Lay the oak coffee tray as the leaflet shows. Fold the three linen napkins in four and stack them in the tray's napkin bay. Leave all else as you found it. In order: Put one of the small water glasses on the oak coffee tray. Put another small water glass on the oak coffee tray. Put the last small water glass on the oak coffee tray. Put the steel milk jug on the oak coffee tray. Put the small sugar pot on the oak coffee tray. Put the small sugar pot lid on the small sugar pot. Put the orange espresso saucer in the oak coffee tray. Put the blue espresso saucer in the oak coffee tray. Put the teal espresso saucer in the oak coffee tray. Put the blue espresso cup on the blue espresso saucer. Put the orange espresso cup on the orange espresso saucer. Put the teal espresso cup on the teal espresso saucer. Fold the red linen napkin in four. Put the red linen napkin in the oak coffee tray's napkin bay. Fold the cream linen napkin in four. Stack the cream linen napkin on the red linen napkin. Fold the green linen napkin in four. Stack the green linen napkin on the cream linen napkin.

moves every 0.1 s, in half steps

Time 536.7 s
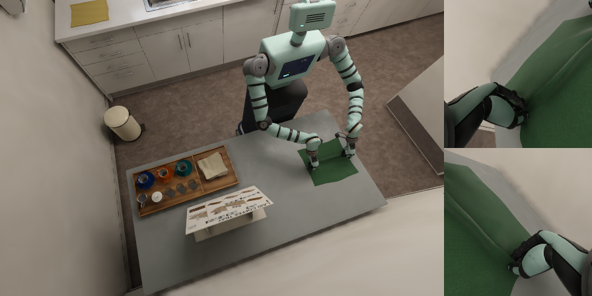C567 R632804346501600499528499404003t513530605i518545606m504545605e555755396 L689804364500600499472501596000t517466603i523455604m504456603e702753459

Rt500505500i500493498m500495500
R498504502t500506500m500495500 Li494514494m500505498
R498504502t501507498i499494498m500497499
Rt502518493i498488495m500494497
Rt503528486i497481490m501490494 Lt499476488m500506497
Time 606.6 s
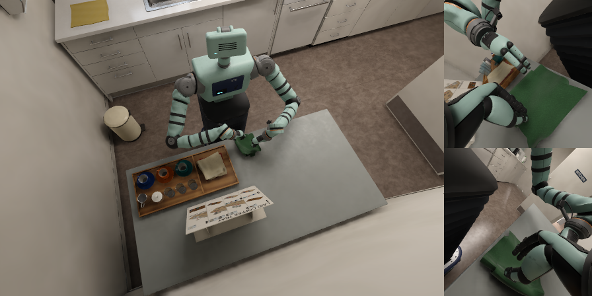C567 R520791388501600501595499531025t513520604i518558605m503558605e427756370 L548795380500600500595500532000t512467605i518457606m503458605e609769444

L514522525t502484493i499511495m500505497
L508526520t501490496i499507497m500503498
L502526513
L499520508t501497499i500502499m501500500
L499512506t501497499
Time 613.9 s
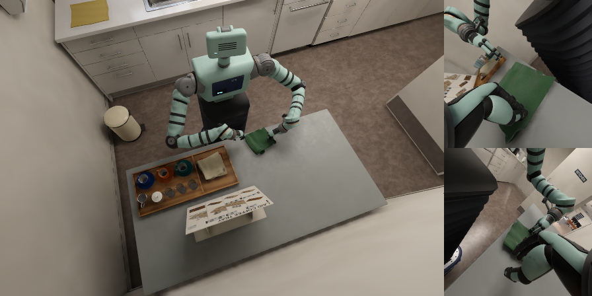C567 R520791388500600501595499531025t513520604i518558605m503558605e427756370 L575804397500600500595500532000t511460603i518463604m504461605e620765470

L513500517
L516500521
L518500524
L519500526
L521500526
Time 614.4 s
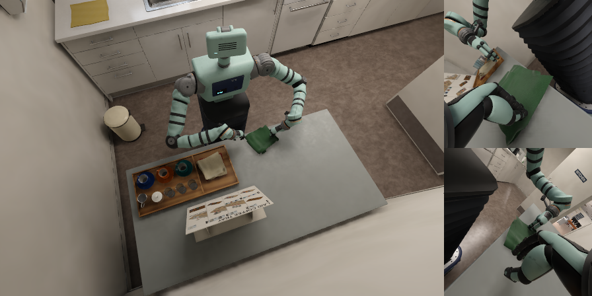C567 R520791388500600501595499531025t513520604i518558605m503558605e427756370 L580804402500600500595500532000t511460603i518463604m504461605e621763477

L521500526
L521502528500500500500
L523500529
L523500529
L521502526
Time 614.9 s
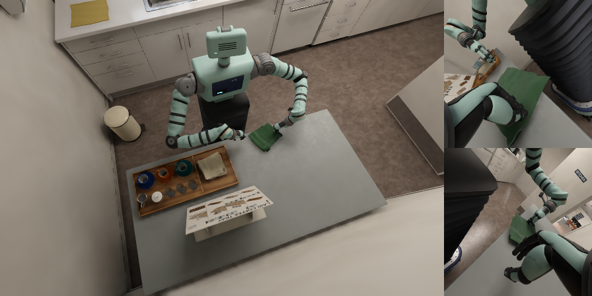C567 R520791388500600501595499531025t513520604i518558605m503558605e427756370 L586804409500600499595500532000t511460603i518463604m504461605e623759485

L521500526
L521500528
L521500528
L521500526
L520500524
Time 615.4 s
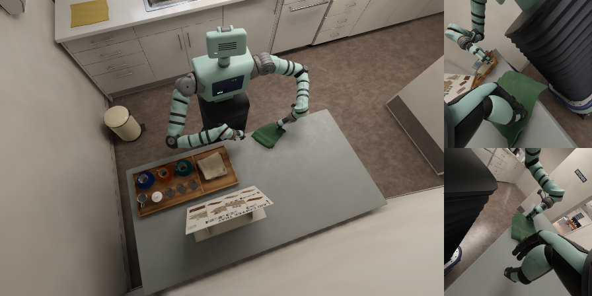C567 R520791388500600501595499531025t513520604i518558605m503558605e427756370 L592804416500600500595500532000t511460603i518463604m504461605e623755492

L514500521
L511500516
L508500512
hold
L501500504
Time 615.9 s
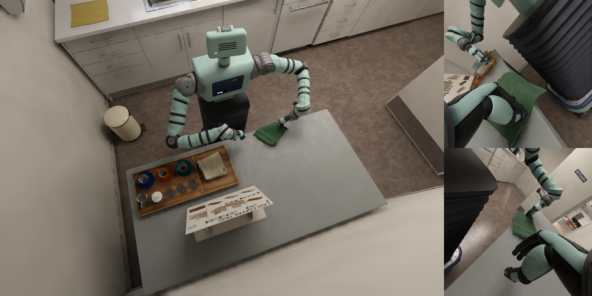C567 R520791388500600501595499531025t513520604i518558605m503558605e427756370 L595804419500600500595500532000t511460603i518463604m504461605e623753496

L500500502
hold
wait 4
L502500502
L505500507
L508500512
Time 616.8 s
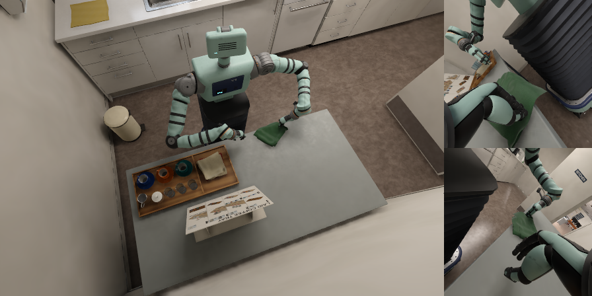C567 R520791388500600501595499531025t513520604i518558605m503558605e427756370 L596804420500600500595500532000t511460603i518463604m504461604e623752496

L513500515
L519500518500500498500
L523500519
L527500519
L530500516
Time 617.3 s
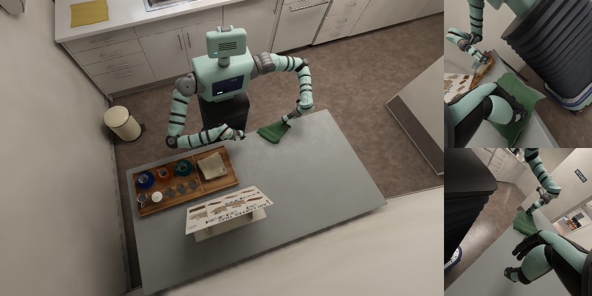C567 R520791388500600501595499531025t513520604i518558605m503558605e427756370 L602804424500600500595500532000t511460603i518463604m504461605e623750500

L530500514
L530500514
L530500512
L524500511
L519500510
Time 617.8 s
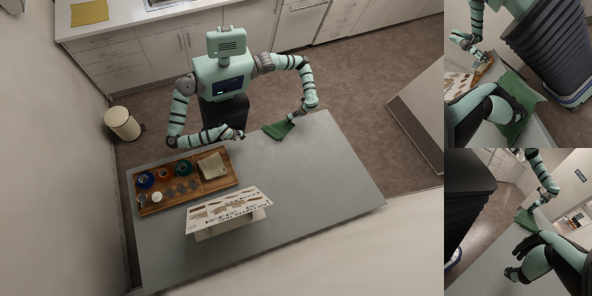C567 R520791388500600501595499531025t513520604i518558605m503558605e427756370 L610804427500600500595500531000t511460603i518463604m504461604e623747502

L515500507
L509500506
L503500505
hold
L500500502
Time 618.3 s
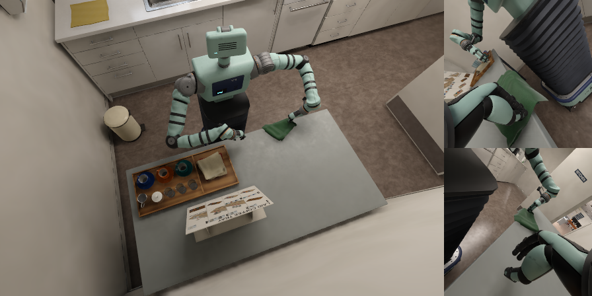C567 R520791388500600501595499531025t513520604i518558605m503558605e427756370 L612804428500600500595500532000t511460603i518463604m504461604e623747503

hold
hold
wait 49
L501500496500496500500
L501500492500494500500
L503500486500492500500
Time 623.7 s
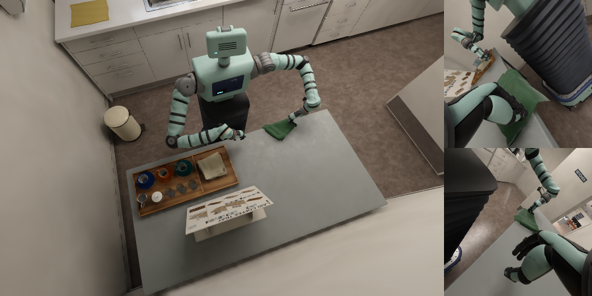C567 R520791389500600501595499531025t513520604i518558605m503558605e427756370 L613804427501600500594500534000t511460603i518463604m504461604e623747502

L506500479500490500500
L509500473500488500500
L508500471500486500500
L507500475500488500500
L506500479500490500500
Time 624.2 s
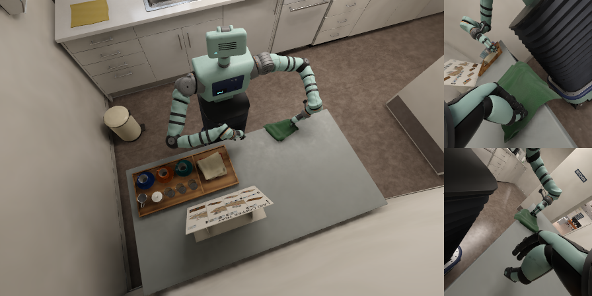C567 R520791388500600501595499531025t513520604i518558605m503558605e427756370 L615804420500600500590500544000t511460603i518463604m504461604e624749498

L505500485500492500500
L502500490500494500500
L499500494500496500500
L498500498
hold
hold
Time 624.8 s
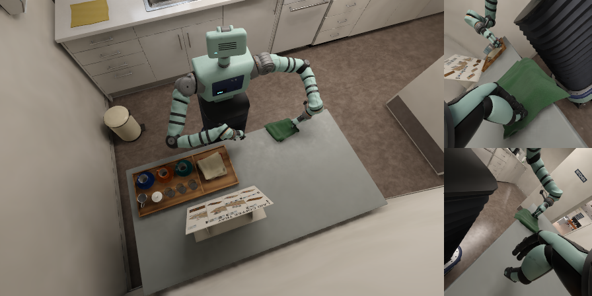C567 R520791389500600501595499531025t513520604i518558605m503558605e427756370 L616804417500600500588500548000t511460603i518463604m504461604e624749496

L498494502
L498486502498500500500
L496482501
L494482501
hold
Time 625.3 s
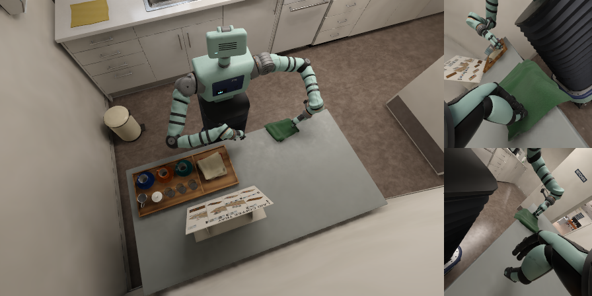C567 R520791388500600501595499531025t513520604i518558605m503558605e427756370 L616801417500600500588500548000t511460603i518463604m504461605e625748497

L496494501
Lt502498499i500499500m500499499
hold
hold
L498496502t502492497i499506498m500502499
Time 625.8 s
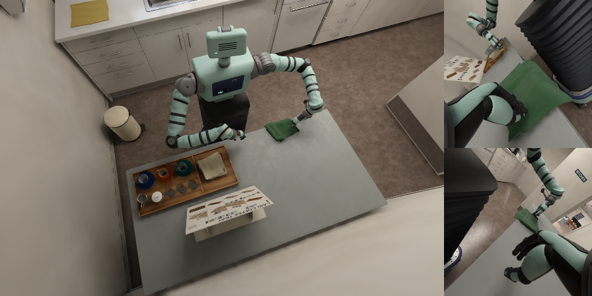C567 R520791388500600501595499531025t513520604i518558605m503558605e427756370 L615801417500600500588500548000t511461603i518458605m503459605e625748497

Lt501496498i500504499m500501500
L496496501t501506500i501495501m499492501
L494494501500502500500t500522502i502482502m499482502
L491494502t500529501i501473501m498475501
L491494502500502500500t500525501i500476501m500481500
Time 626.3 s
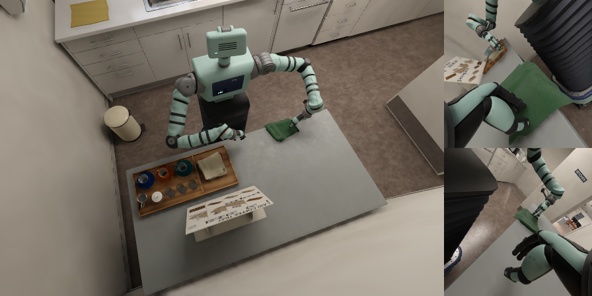C567 R520791388500600501595499531025t513520604i518558605m503558605e427756370 L614801418500600500588500547027t511480604i520442608m502440606e625747497

L489492502500502500500t500514500i499484499m501488499
L487492502500504502500t501506500i498494498
L489492502t501502500
L489494502500502500500
L489498502t501499500i499500499
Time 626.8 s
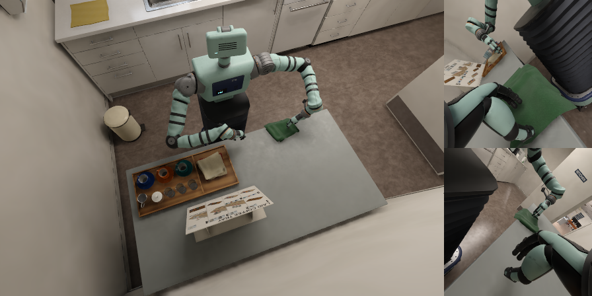C567 R520791388500600501595499531025t513520604i518558605m503558605e427756370 L612800418499600500589501545045t512490604i518432606m503432606e625747497

L489502502
L491504502
L494504501
L496504501
L498504502
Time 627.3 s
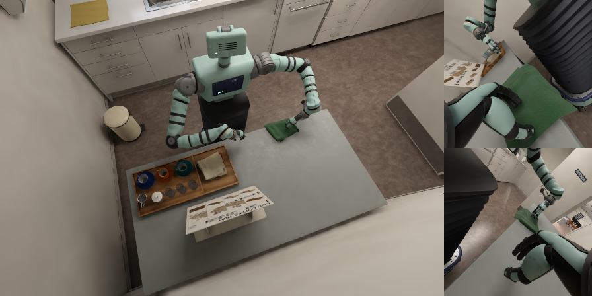C567 R520791388500600501595499531025t513520604i518558605m503558605e427756370 L611802418499600500589501545044t513489604i518432605m503432606e625748497

L500502502
L500500502
hold
hold
hold
L496500499
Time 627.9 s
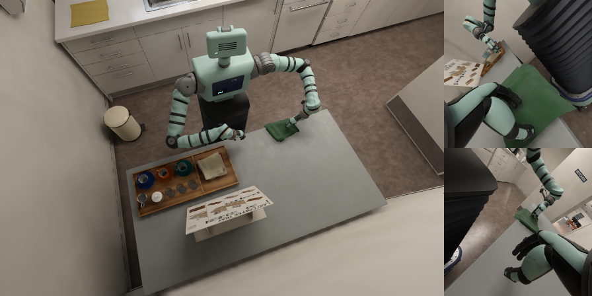C567 R520791388500600501595499531025t513520604i518558605m503558605e427756370 L611803418499600500589501545044t513489604i518432605m503432606e625749497

L494506499
L494504499
L496500501
L496500501
L498500502
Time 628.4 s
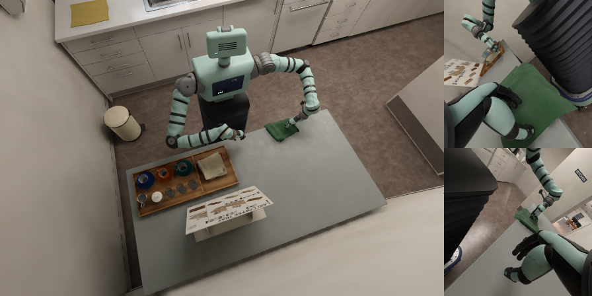C567 R520791388500600501595499531025t513520604i518558605m503558605e427756370 L610804418499600500589501545044t513489604i517432605m503432605e624750497

L498500502
hold
hold
L498502502t500500501m501500500
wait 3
L500502502i500501500m500501500
Lt500495500i500505500m499505500
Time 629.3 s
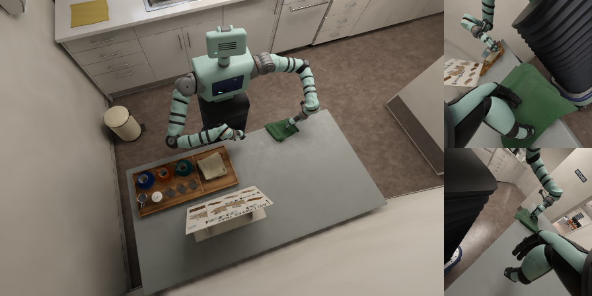C567 R520791388500600501595499531025t513520604i518558605m503558605e427756370 L610804418500600500589500545044t512489605i517433605m504433605e624750497

hold
Li500505500m500505500
Lt500495500i500505500m500505500
Li500505500m500505500
Lt500495500i500505500m500505500
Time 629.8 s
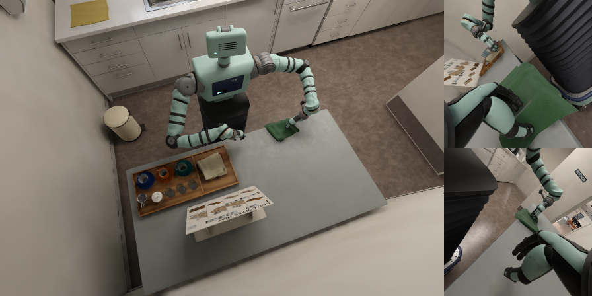C567 R520791389500600501595499531025t513520604i518558605m503558605e427756370 L610804418500600500589500545034t512487605i517441605m503440605e624750497

L498500502t500494499i500505500m500505500
Li500505500m500505500
Lt501494500i500505500m500505500
L498502502t501495500i500505500m500505500
Li500505500m500505500
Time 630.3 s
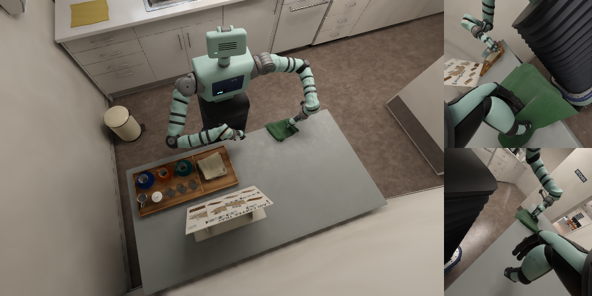C567 R520791388500600501595499531025t513520604i518558605m503558605e427756370 L610804418500600500589500545021t512481605i517448605m503447605e624750497

Lt500494500i500505500m500505500
Li500505500m500505500
Lt500494500i500505500m500505500
Lt500494500i500506500m500505500
L498500502t500494500i500506500m500506500
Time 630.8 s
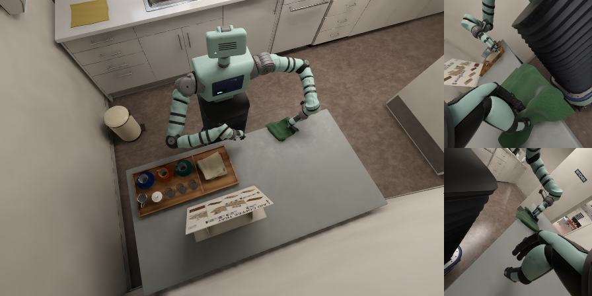C567 R520791388500600501595499531025t513520604i518558605m503558605e427756370 L610804418500600500589500545009t512476605i517455606m503454606e624750497

Lt500493500i500506499m500506500
Lt501492499i500506498m500506499
L498502502t501495499i500503499m500503499
Lt501485495i499509496m500504497
Lt503475490i498515493m501507496
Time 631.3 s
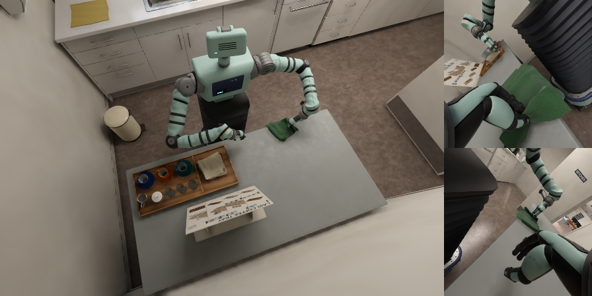C567 R520791388500600501595499531025t513520604i518558605m503558605e427756370 L610804418500600500589501545000t513472605i517459605m503460605e624750497

Lt503471487i498519491m501509495
hold
hold
Lt503471487
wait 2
Li498518490
L500500502
L502496502
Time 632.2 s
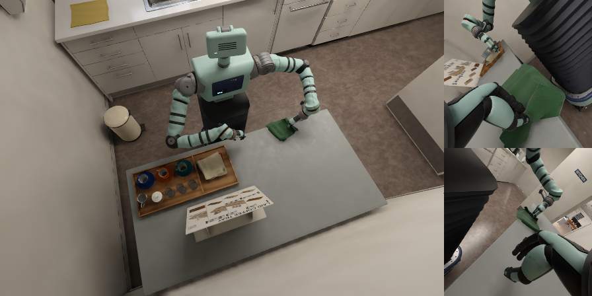C567 R520791388500600501595499531025t513520604i518558605m503558605e427756370 L610804418499600500589501545000t513471605i518459605m504460605e624750497

L501488504
L499480508
L496476509
L495480515500498500500
L494486523500494500500
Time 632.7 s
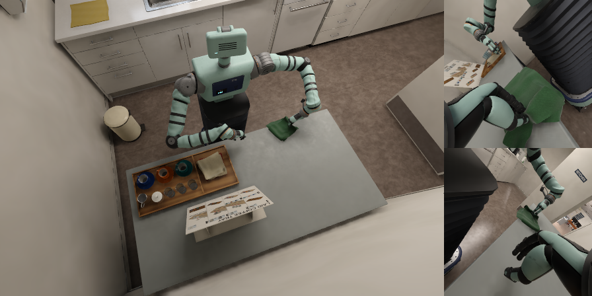C567 R520791388500600501595499531025t513520604i518558605m503558605e427756370 L610800420499600500589501545000t513471605i518459605m504460605e625746499

L493490527500490500500
L492494531500488500500
L492496533500490500500
L492496531502490500500
L492498531502488500500
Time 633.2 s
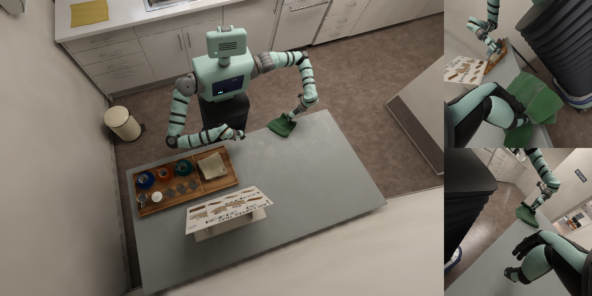C567 R520791389500600501595499531025t513520604i518558605m503558605e427756370 L609799428499600500584501554000t513471605i518459605m504460605e622743509

L492498531500488500500
L492496533500490500500
L492496531500490500500
L493496527500492500500
L494496521500494500500
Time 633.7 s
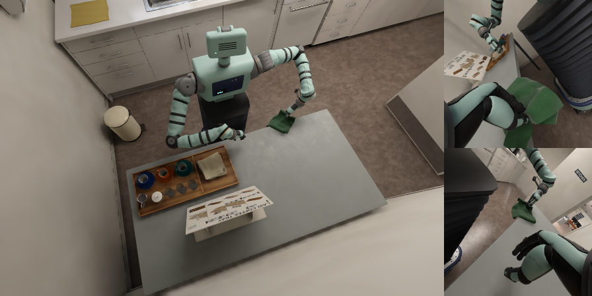C567 R520791389500600501595499531025t513520604i518558605m503558605e427756370 L607799436499600499578501562000t513471605i518459605m504460605e616742519

L495498515502494500500
L496498509
hold
L497496504
hold
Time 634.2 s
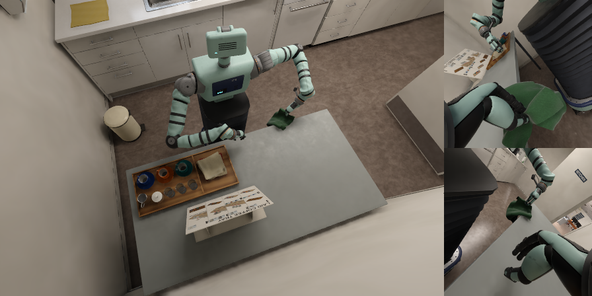C567 R520791388500600501595499531025t513520604i518558605m503558605e427756370 L607799438499600500577501564000t513471605i518459605m504460605e615741521

hold
hold
hold
hold
hold
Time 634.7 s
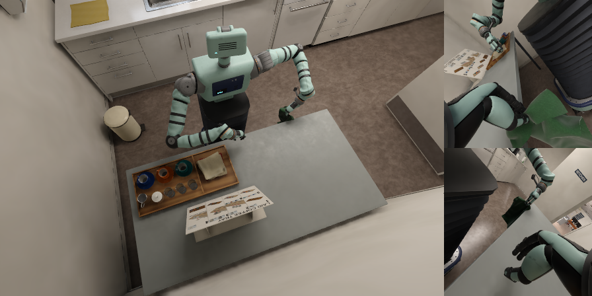C567 R520791388500600501595499531025t513520604i518558605m503558605e427756370 L607799438499600500577501564000t513471605i518459605m504460605e615741521

hold
hold
hold
hold
hold
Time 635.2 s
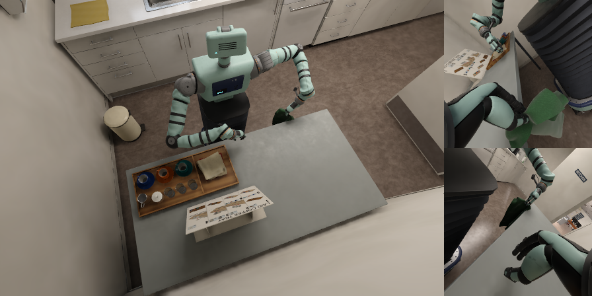C567 R520791388500600501595499531025t513520604i518558605m503558605e427756370 L607799438499600500577501564000t513471605i518459605m504460605e615741521

hold
hold
hold
hold
hold
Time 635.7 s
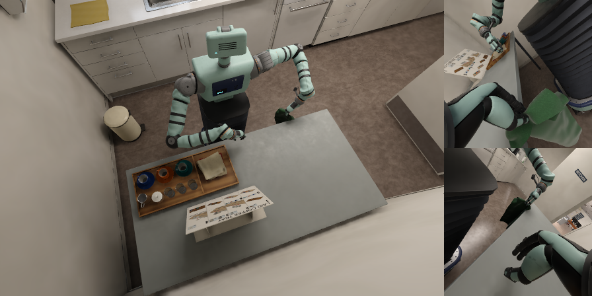C567 R520791388500600501595499531025t513520604i518558605m503558605e427756370 L607799438499600500577501564000t513471605i518459605m504460605e615741521

hold
hold
hold
hold
hold
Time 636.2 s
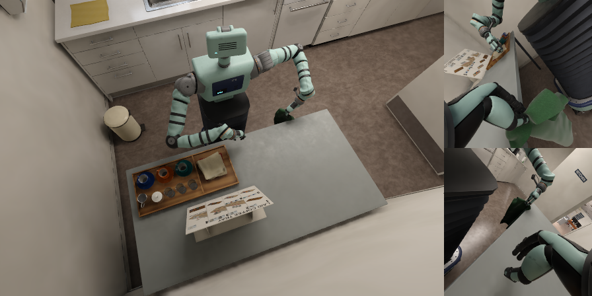C567 R520791388500600501595499531025t513520604i518558605m503558605e427756370 L607799438499600500577501564000t513471605i518459605m504460605e615741521

hold
hold
hold
hold
hold
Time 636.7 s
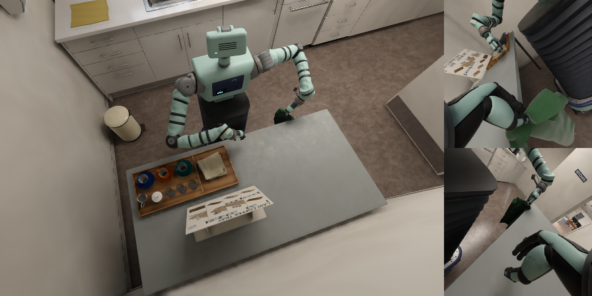C567 R520791388500600501595499531025t513520604i518558605m503558605e427756370 L607799438499600500577501564000t513471605i518459605m504460605e615741521

hold
hold
hold
hold
hold
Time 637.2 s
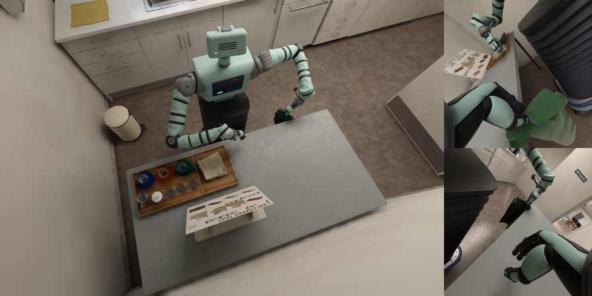C567 R520791388500600501595499531025t513520604i518558605m503558605e427756370 L607799438499600500577501564000t513471605i518459605m504460605e615741521

hold
hold
R498492502 L498492502
R498482502498500500500e500474498 L498482502e500486502
R498470502e498450498 L498472502498500498500e502470500
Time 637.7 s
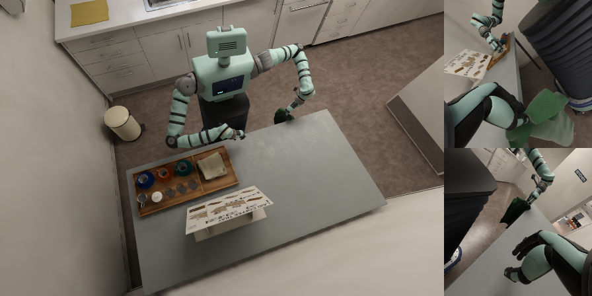C567 R520789388500600500595500531025t513520604i518558605m503558605e427754369 L607797438499600500577501564000t513471605i518459605m504460605e615740521

R498460502e498436500 L498460502e504458501
R497454504e498434500 L496452501e506452499
R498444502e498430498 L498444502e506446499
R498450500e498438502 L498450502e504452501
R498456500e499444504 L498454500e504456499
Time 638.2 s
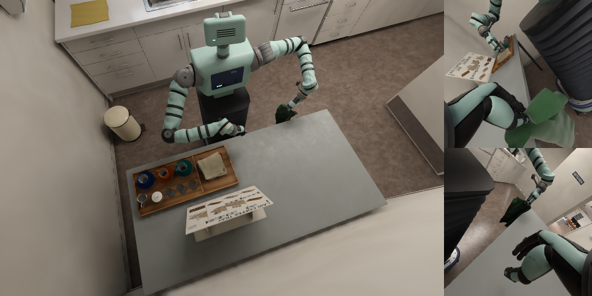C567 R520776389500600500595500531025t513520604i518557605m503558605e426736369 L607785438500600500577500564000t513471605i518459605m504460605e616727522

R498460502e499448506 L498458500e502458498
R498458502e499446504 L498456502e502456500
R498458502e499450504 L498458502e502458500
R498458502e499452504 L498458502e502460500
R498458502e499452504 L498456502e502458500
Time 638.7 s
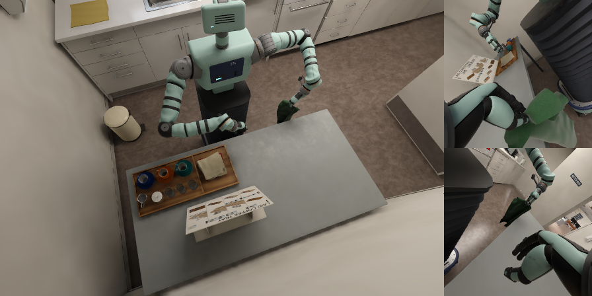C567 R520765389501600500595500531025t513520604i518557605m503558605e426721370 L607773438500600500577500564000t513471605i518459605m504460605e617715522

R496458501e499450504 L498458502e502458500
R496460501e499452504 L498460502e502458498
R498458502e500452502 L498456502e502458498
R498460502e502454502 L496458501e502460498
R498462500e500454502 L496460501e502460498
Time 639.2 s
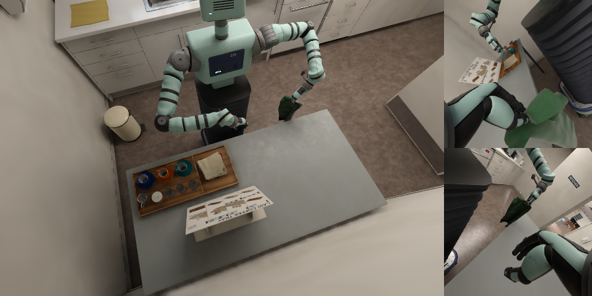C567 R520754389500600500595500531025t513520604i518557605m503558605e426707371 L607762438500600500577500564000t513471605i518459605m504460605e618703521

R498462500e500454502 L498460502e502460498
R498462502e500454502 L498462502e500460498
R496468501e500458502 L498468502e500464498
R496480501e500470502 L498478502e500474498
R498490502e498486500
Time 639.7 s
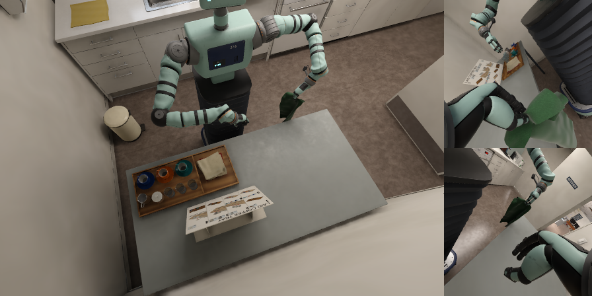C567 R520746388500600500595500531025t513520604i518557605m503558605e426696371 L607754438500600500577500564000t513471605i518459605m504460605e618693521

R498496502e500496498
hold
hold
hold
hold
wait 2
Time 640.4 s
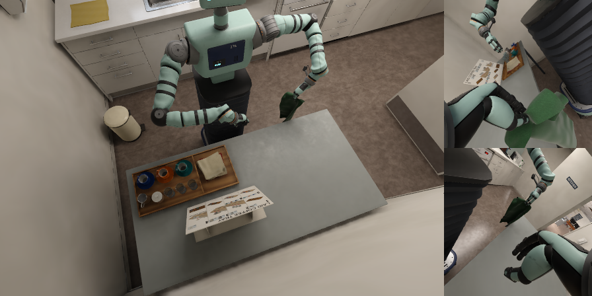C567 R520746388500600500595500531025t513520604i518557605m503558605e426695371 L607754438500600500577500564000t513471605i518459605m504460605e618693521

L496482499
L496468499500502500500
L498454500
L496442499502504500500
L494434499502506500500
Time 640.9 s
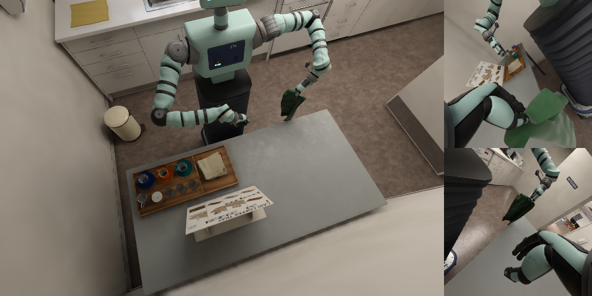C567 R520746388500600500595500531025t513520604i518557605m503558605e426695371 L607745438500600500578500563000t513471605i518459605m504460605e619687521

L496430497500506500500
L501436486500508500500
L505446472500510502500
L512460458500514502500
L517472444500516500500
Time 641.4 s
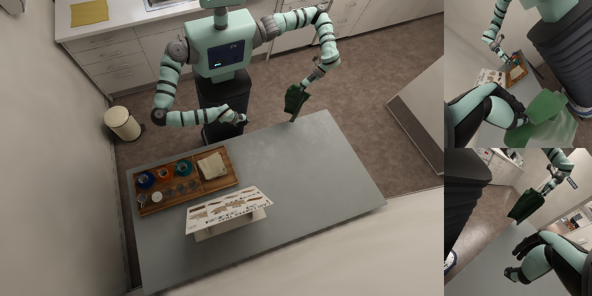C567 R520746389500600500595500531025t513520604i518557605m503558605e426695371 L608730432499600500583500555000t513471605i518459605m504460605e624677513

L520478437500516500500
L520480437498514500500
L520484437498514500500
L519490434498512500500
L519494434498510498500
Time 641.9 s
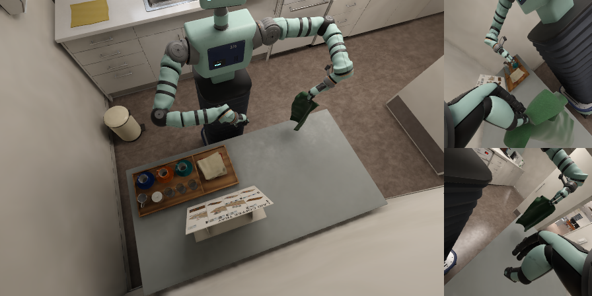C567 R520746388500600500595500531025t513520604i518557605m503558605e426695371 L615727414499600501590501543000t513471605i518459605m504460605e629681493

L519496434498510498500
L517496432498510498500
L517496434498510498500
L515496444500508498500
L511498453500506500500
